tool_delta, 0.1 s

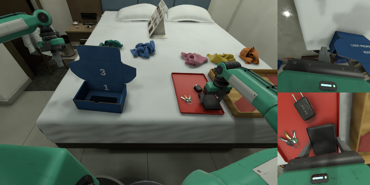R 405 536 467, 3 100 1, 100 -3 3, 87. L -404 387 576, 17 92 -35, 98 -19 -4, 0. Base. Camera 1262, 1 72 70, 100 -2 0

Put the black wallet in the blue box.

R500490473503500500491 L501501500 B500500500
